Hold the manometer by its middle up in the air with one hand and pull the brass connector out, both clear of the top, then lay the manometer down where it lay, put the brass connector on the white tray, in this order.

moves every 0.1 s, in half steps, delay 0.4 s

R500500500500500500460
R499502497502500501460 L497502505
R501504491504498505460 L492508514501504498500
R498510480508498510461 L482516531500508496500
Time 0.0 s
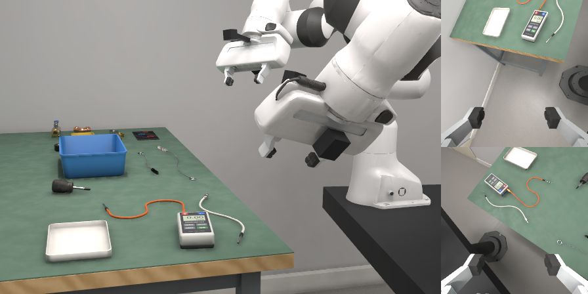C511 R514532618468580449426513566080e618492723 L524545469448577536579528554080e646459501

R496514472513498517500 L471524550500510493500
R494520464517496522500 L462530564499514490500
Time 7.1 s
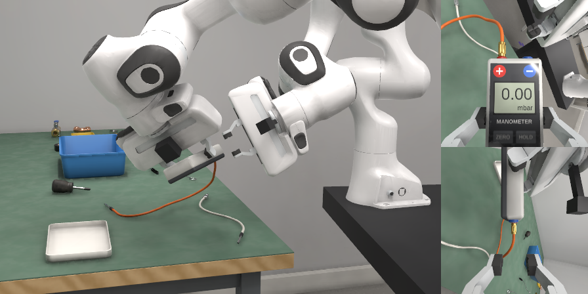C511 R505559563411544487454413521030e592453636 L489563539560576527579450464065e558479475

R463516488
R465516489
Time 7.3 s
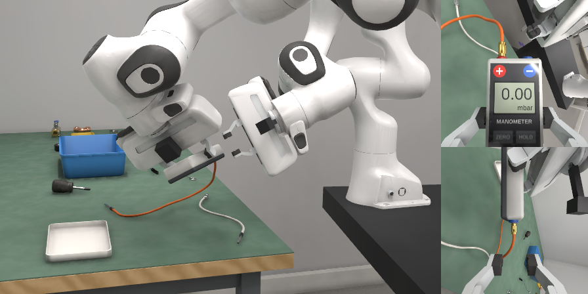C511 R504559563411544487454413521030e592453635 L489563539560576527579450464065e558479475

R473512491
R480510495
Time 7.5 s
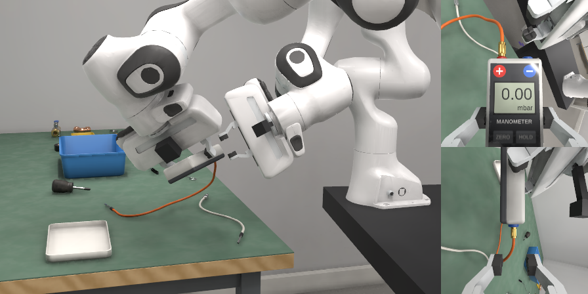C511 R502560562411544488455413520030e591454632 L489563539560576527579450464065e558479475

R488506497
R492504498
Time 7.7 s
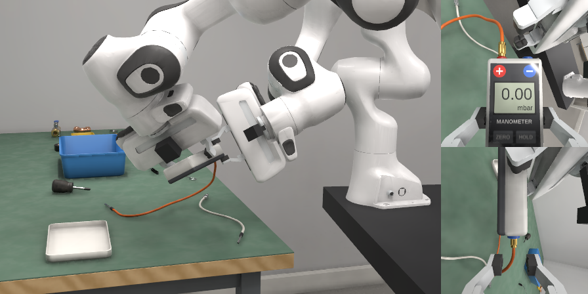C511 R498562560411544488455413520030e590456627 L489563539560576527579450464065e558479475

hold
hold
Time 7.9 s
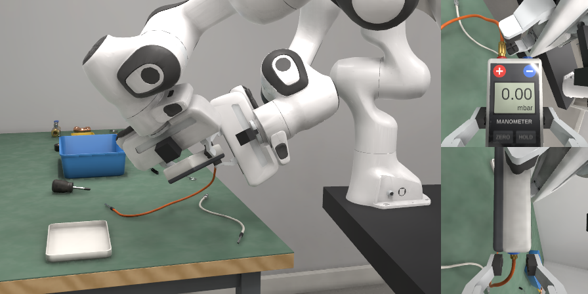C511 R495563560411544488455413520030e588457624 L489563539560576527579450464065e558479475

R502498501500500500470
hold
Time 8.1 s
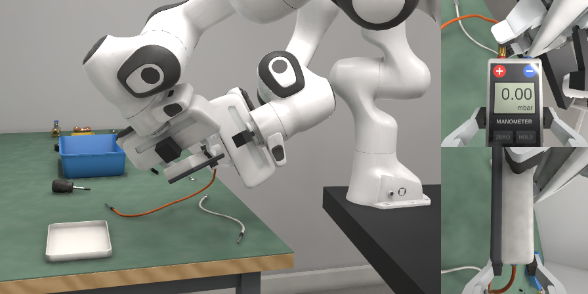C511 R493564559411544488455413520030e588458623 L489563539560576527579450464065e558479475

R500500500
hold
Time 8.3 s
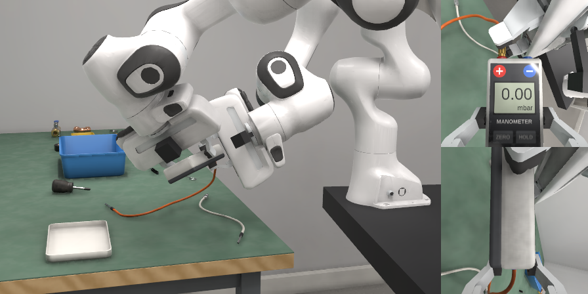C511 R492565559411544488455413520030e587458622 L489563539560576527579450464065e558479475

hold
hold
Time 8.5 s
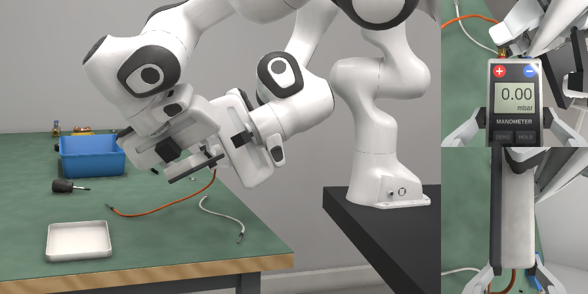C511 R492565559411544488455413520030e587458622 L489563539560576527579450464065e558479475

hold
hold
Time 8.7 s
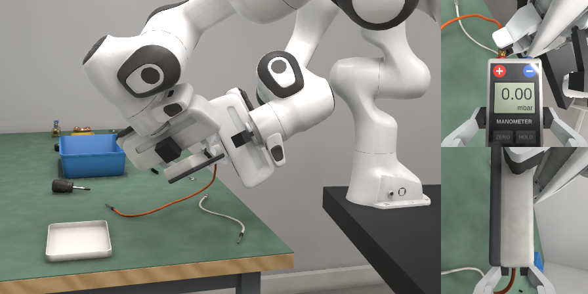C511 R492565559411544488455413520009e587458623 L489563539560576527579450464065e558479475

R501500503
R501500505
R503500511
R506500517
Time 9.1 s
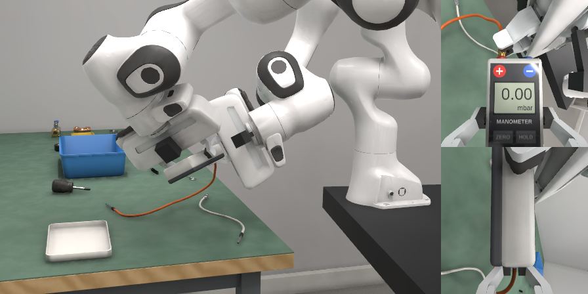C511 R492565559411544488455413520009e587458622 L489563539560576527579450464065e558479475

R509500524
R511502532
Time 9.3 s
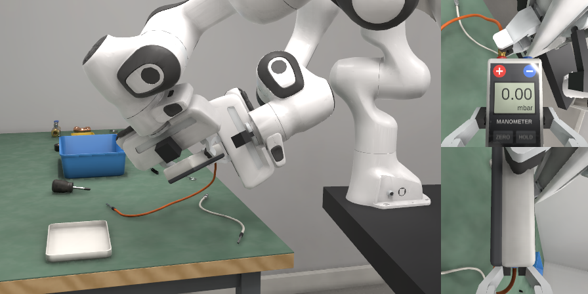C511 R493565559411544488455413520009e587458623 L489563539560576527579450464065e558479475

R514500536
R515500530
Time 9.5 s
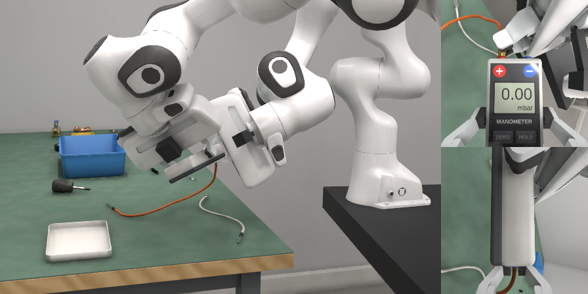C511 R493564560411543487455413520009e588458623 L489563540560575527579450464065e558479475

R510500522
R505500515
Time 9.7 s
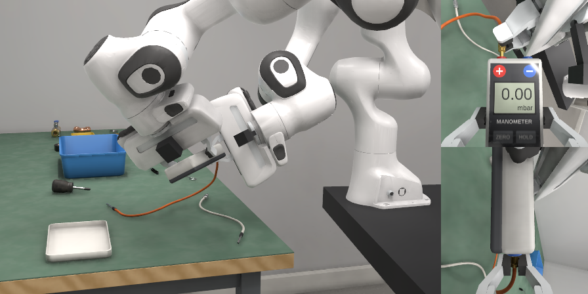C511 R494565563411544488455413520009e588457625 L489563539560575527579450464065e558479476

R503500506
hold
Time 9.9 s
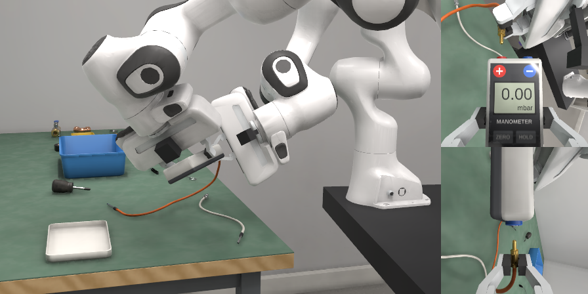C511 R496564566411543487455413520009e588456628 L489563539560575527579450464065e558479475

hold
hold
